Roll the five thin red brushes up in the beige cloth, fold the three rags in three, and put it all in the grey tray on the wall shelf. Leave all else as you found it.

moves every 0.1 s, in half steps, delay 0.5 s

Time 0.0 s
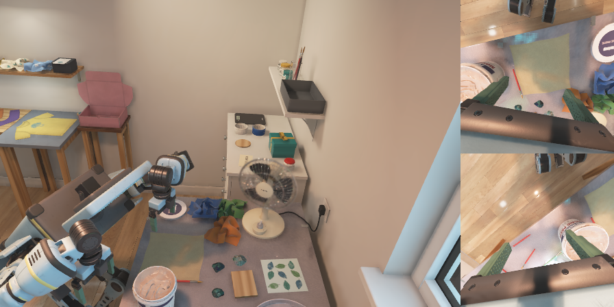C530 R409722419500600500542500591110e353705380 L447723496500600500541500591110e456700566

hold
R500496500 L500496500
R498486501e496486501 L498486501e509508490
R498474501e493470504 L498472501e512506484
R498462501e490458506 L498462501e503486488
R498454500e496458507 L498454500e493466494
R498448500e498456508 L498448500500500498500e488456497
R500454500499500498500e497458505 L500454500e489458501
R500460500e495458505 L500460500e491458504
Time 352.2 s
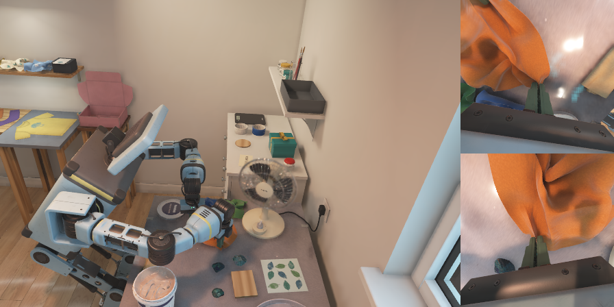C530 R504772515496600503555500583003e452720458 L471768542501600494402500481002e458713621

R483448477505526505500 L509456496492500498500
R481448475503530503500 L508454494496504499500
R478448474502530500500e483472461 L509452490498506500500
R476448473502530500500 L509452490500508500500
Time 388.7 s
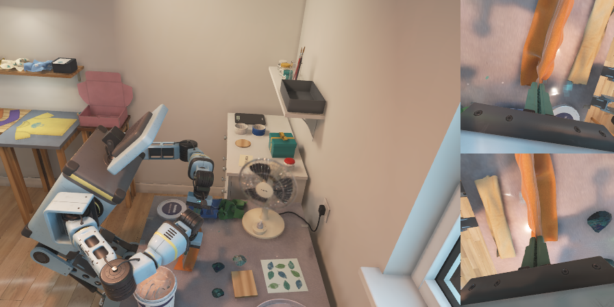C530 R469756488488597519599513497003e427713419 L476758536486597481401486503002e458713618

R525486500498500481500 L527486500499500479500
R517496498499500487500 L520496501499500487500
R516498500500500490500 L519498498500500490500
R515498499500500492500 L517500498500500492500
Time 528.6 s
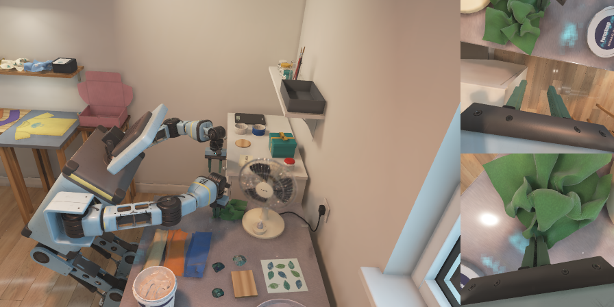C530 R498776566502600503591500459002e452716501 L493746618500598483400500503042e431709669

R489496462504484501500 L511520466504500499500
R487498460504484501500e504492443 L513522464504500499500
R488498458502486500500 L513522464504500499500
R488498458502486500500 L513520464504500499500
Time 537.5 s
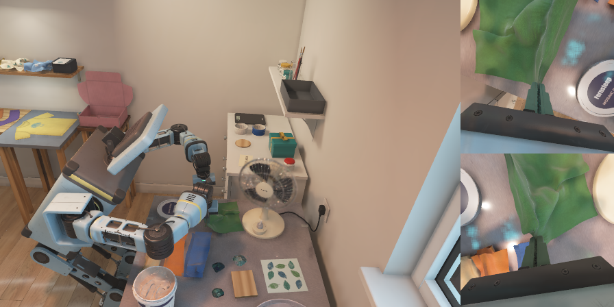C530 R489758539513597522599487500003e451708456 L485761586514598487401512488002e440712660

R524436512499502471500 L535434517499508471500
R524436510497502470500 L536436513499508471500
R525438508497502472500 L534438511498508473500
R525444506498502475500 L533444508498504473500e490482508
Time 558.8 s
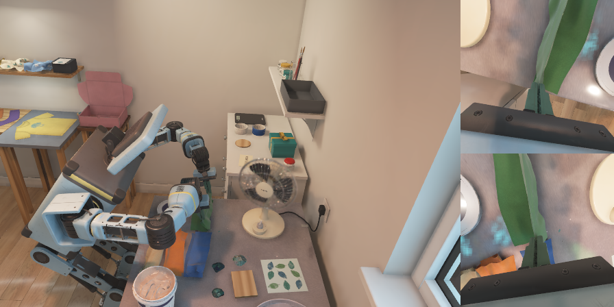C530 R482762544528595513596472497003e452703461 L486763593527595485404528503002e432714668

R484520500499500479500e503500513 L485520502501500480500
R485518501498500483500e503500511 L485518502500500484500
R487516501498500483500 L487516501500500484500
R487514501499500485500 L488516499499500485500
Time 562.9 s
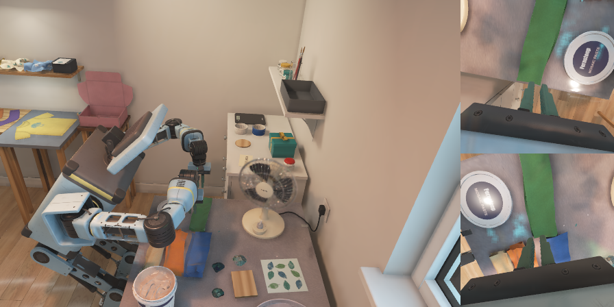C530 R471752544507599514600494497013e451701461 L476753593506599486400506503013e433709666

R515546499495500505500 L516546500
R508542500 L511542499
R506536499498500500500 L506538499
R504532499 L504532499502500500500
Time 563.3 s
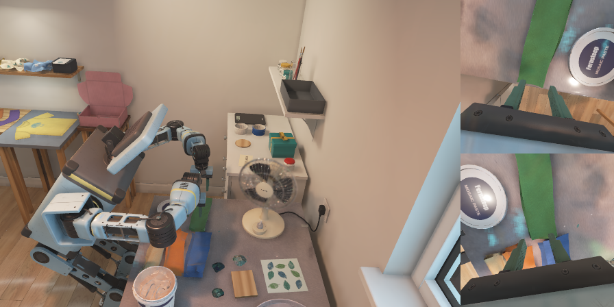C530 R474760544503600509600498497046e453705464 L479761593502600491400502504046e437712663

R504528499 L502526499
R502522499 L502522499
R500518500 L502518500
R498516500 L500516502
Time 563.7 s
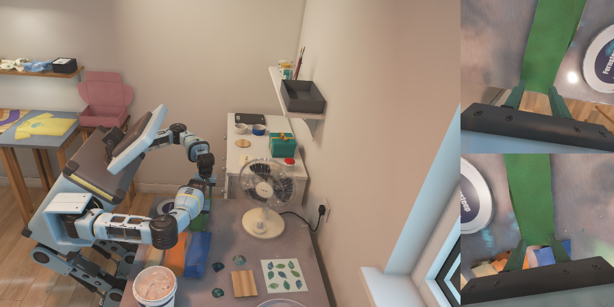C530 R477769544500600506600500497046e453710467 L482771593500600493400500504046e439714660

R500510500 L500510502500500500497
L500506502500498500490
hold
L500506500500500500509
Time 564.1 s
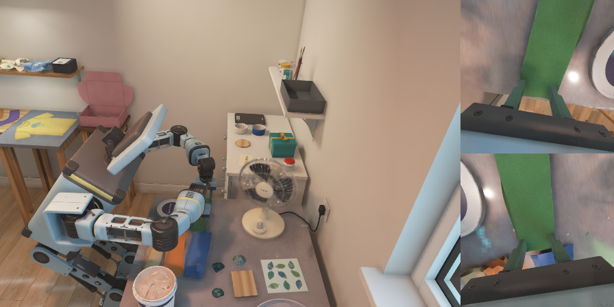C530 R477775544500600506600500497046e454713467 L482775593499600494400499504046e440717660

hold
hold
hold
hold
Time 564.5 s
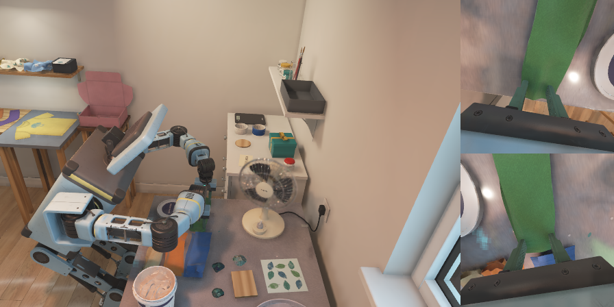C530 R477775544501600506600500497046e454713467 L482776593500600494400500503037e440717660

R500506500500500502497 L500506502500500500497
hold
R500506500500500500497 L502508500500500500497
hold
R500506500500500500497 L500506500500500500497
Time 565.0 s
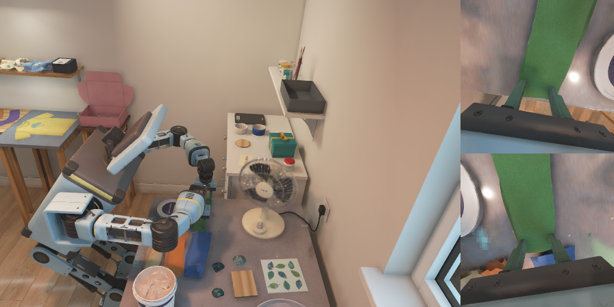C530 R477775544501600506600500497046e454713467 L482776593500600494400500503046e440717660

hold
R500506500500500500497 L500508502500500500497
hold
R500506500500500500497 L502506500500500500497
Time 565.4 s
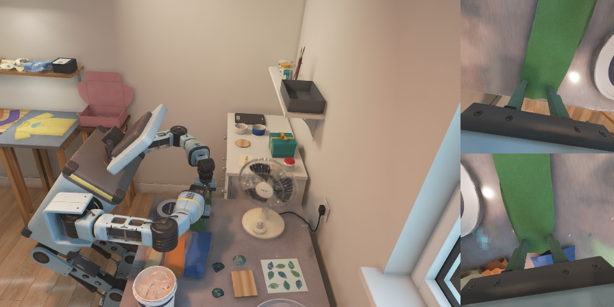C530 R477775544500600506600500497040e454713467 L482776593500600494400500503040e440717660

hold
R500506500500500500497 L502508500500500500497
Re500496500
R502506500500500502497 L500506502500500502497
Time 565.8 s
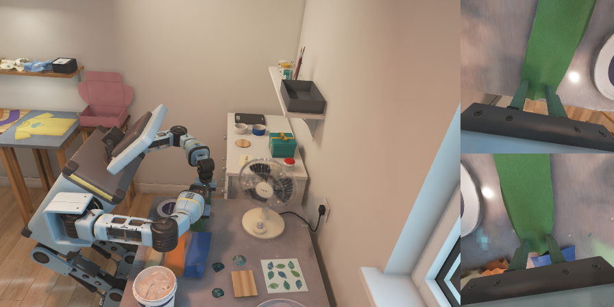C530 R477775544501600506600500497035e454713467 L482776593500600494400500503035e440717660

hold
R500506500500500500497 L501508502500500500497
hold
R500506498500500500497 L500506502500500500497
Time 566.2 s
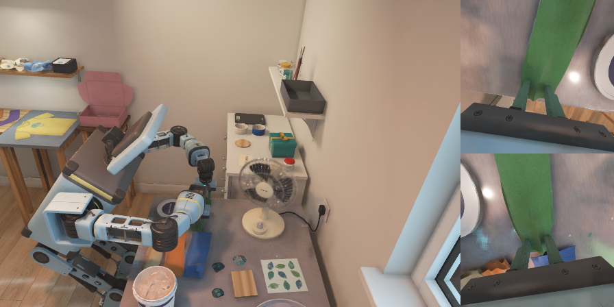C530 R477775544501600506600499497029e454712467 L482776593500600494400500503030e440717660

hold
R500506498500500500497 L502508500500500500497
hold
R500506500500500500497 L500506502500500500497
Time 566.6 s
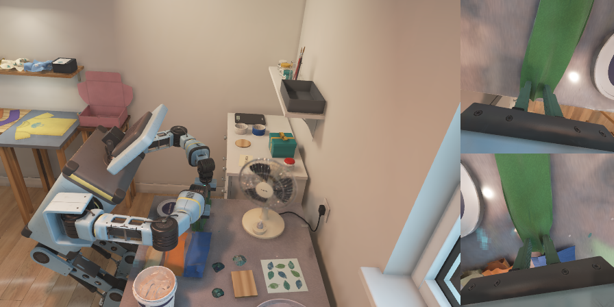C530 R477775544500600506600500497024e454712468 L482776593500600494400500504025e440717660

hold
R500506500500500502497 L502508500500500500497
hold
L500508502500500500497
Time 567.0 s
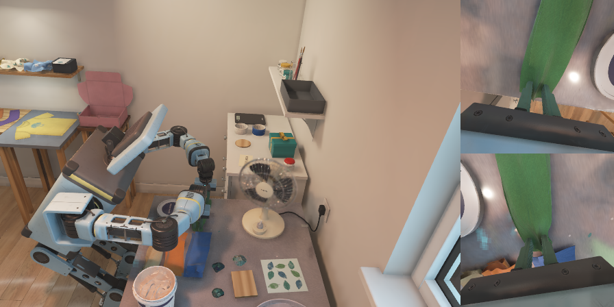C530 R477775544501600506600499497018e454712467 L482776593500600494400500504019e440717660

hold
L501508502500498500497
hold
L500508500500500502497
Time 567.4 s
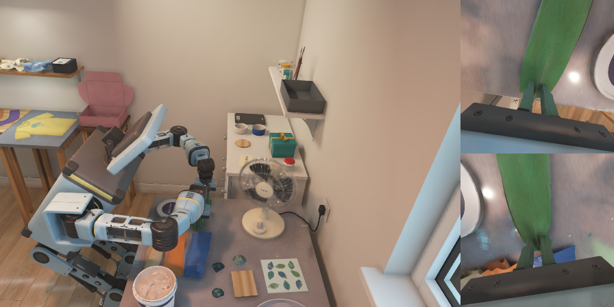C530 R477775544500600506600500497014e454712467 L482776593500600494400500504014e440717660

hold
hold
hold
hold
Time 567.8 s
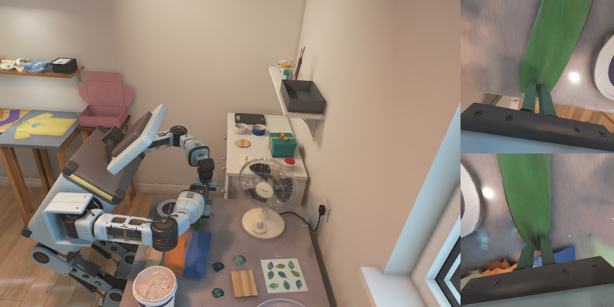C530 R477775544500600506600500497014e454712467 L482776593500600494400500503008e440717660

hold
L500506502500500500540
L500504502500500500540
L500504500500500500540
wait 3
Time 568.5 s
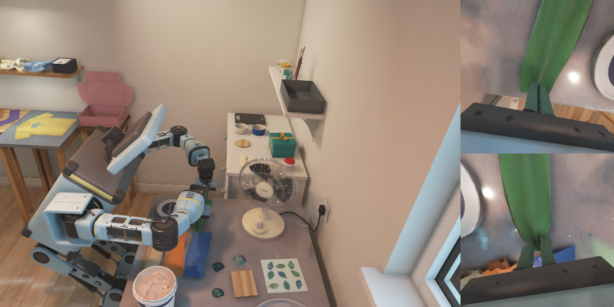C530 R477775544500600506600500497014e454712468 L482776593500600494400500503007e440717660

hold
hold
R500506498500500500497 L500490502
R500506498500500500497 L500474502498500501500
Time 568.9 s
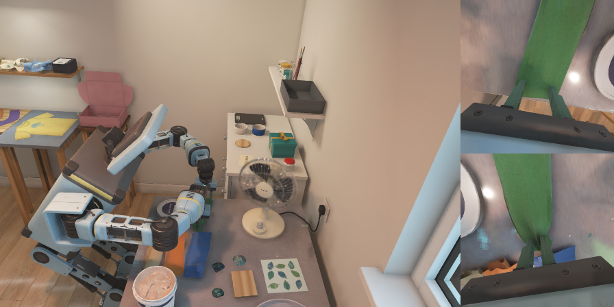C530 R477775544500600506600500497014e454712468 L482776593500600494400500503046e440717660

R500506500500500500497 L500462500496500501500
L500462498
R498506500500500500497 L500478498498500500500
L500492500
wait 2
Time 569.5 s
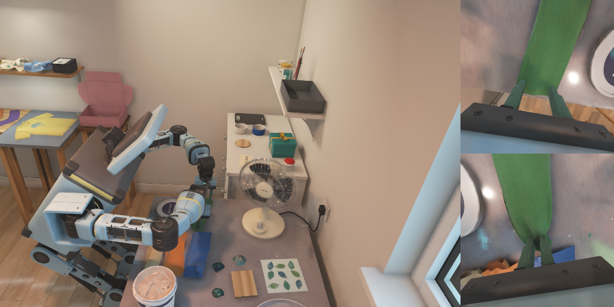C530 R477775544500600506600500497010e454712467 L482771593499600492400500503047e439715661

R500500498500500500497
R500494498
R501490496502500500500
R503486495
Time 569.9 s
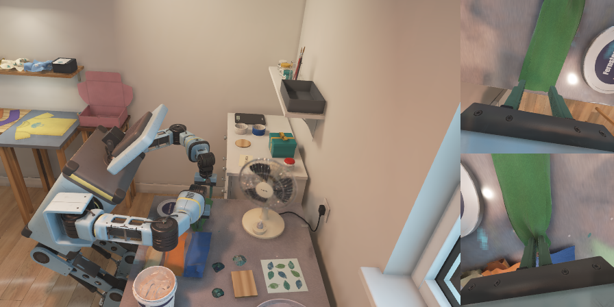C530 R477775544501600506600500497006e454712467 L482768593500600491400500503047e439714661

R506482491504500501500
R507480487504500501506
R509480482504500499500
R509480482504500499506
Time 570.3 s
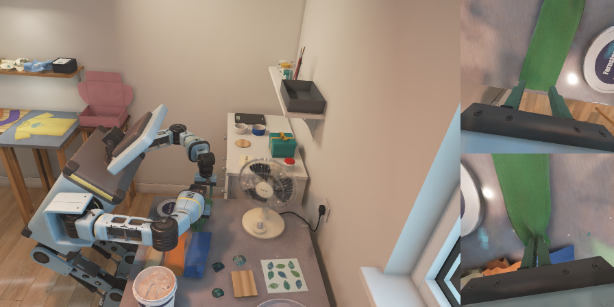C530 R477774543500600506600500497005e454712467 L482768593500600491400500503047e439714661

R507488489
R503496497
R500500500
hold
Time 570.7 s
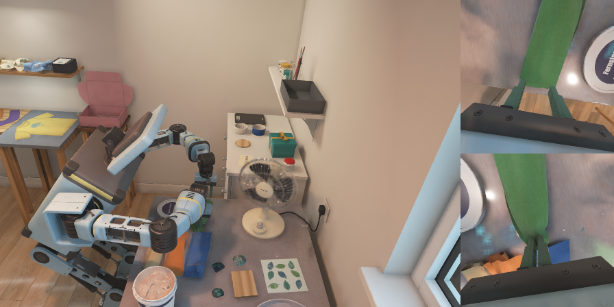C530 R479770541500600509600500497005e453710463 L482768593500600491400500503047e439714661

hold
hold
R499506506
R495512511498500500500
R492516515
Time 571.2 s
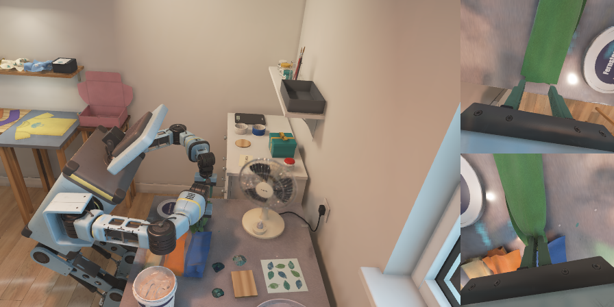C530 R479768539500599510600500497005e452710461 L482768593500600491400500503047e439714661

R493514513498500500500
R495514511498500501500
R496514509498500501500
R496514507498500500500
R497514505498500500500
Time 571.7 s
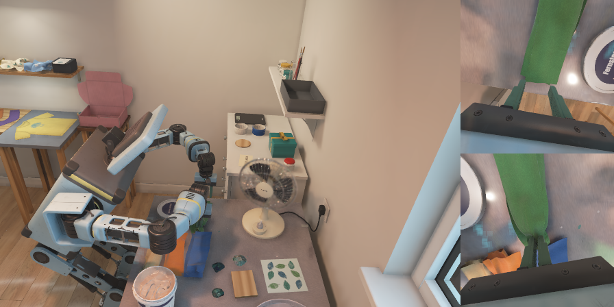C530 R479770541500600509600500497005e453711463 L482768593500600491400500503047e439714661

R497508503498500500500
hold
R500500500
hold
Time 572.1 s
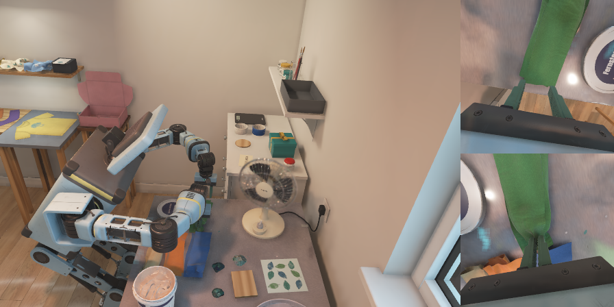C530 R478773543500600508600500497005e453712466 L482768593500600491400500503047e439714661

R500500500500500500540
R500498500500500500540
R502494500500500500540
R502484499502500500532
R500474498
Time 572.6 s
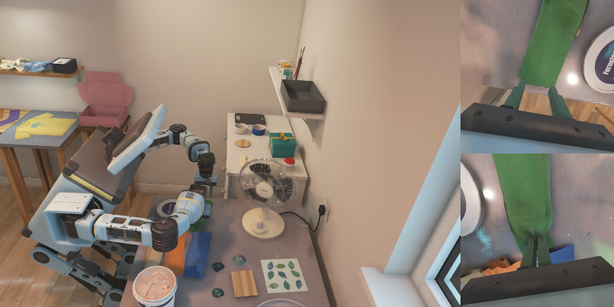C530 R477774544500600507600500496005e454712467 L482768593500600491400500503047e439714661

R499468498502500500500
R499470498
R500480498
hold
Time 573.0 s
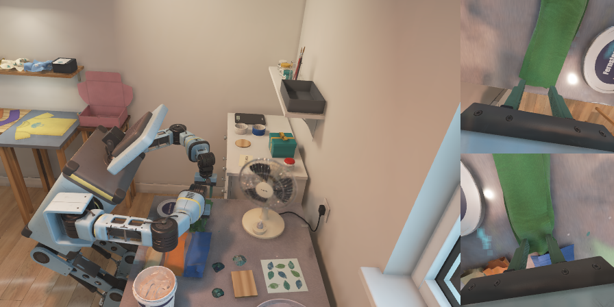C530 R477773544500600507600500496049e453712466 L482768593500600491400500503047e439714661

hold
hold
R499506498500500500532 L499506494500500500540
R498512493 L499510487502500500540
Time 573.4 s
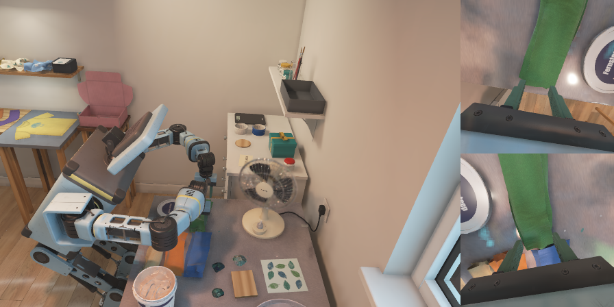C530 R477767543500600508600500497060e453709465 L482768593500600491400500503047e439714661

R498516491498500500500 L499512485502500500540
R498516491 L499512487502500500531e509496488
R499516496498500500500 L499516494502500500500
R500516498498500500500 L501516496502500499500
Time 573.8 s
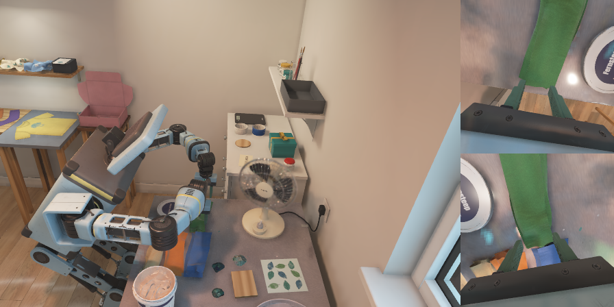C530 R477767543500600508600500497065e453709465 L482769593500600491400500503057e439715661

R500518500 L500520500
R500518500498500501500 L500518500502500500500
R500516500 L498516500
R500514500 L500514500
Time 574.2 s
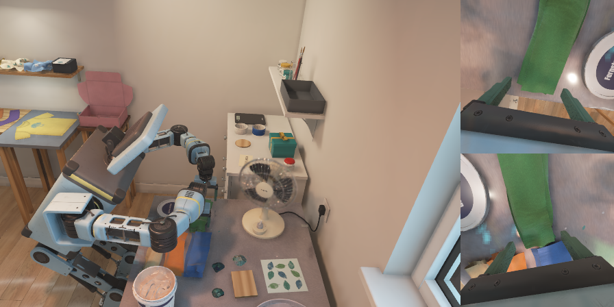C530 R477771541500600507600500497092e453710464 L482771590499600493400500503102e441715658

R500512500 L500512500
R500510500 L500510500
R500506500 L500506500
hold
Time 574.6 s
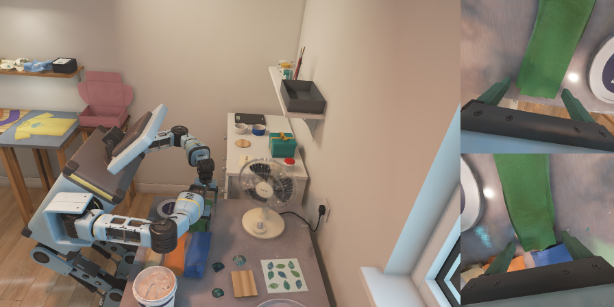C530 R477774541500600506600501496092e453712465 L482775590499600494400500503102e441716658

R500502500500500500500
hold
R500502500500500500497 L500504500500500500497
hold
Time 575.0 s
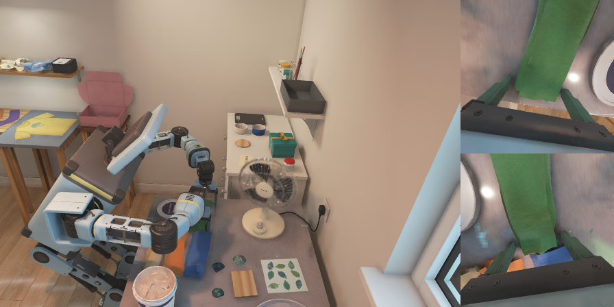C530 R477776541500600506600500496092e453713465 L482777590500600495400500503102e441717658

hold
R500502500500500500497 L500504500500500500497
hold
R500502500500500500497 L500504500500500500497
hold
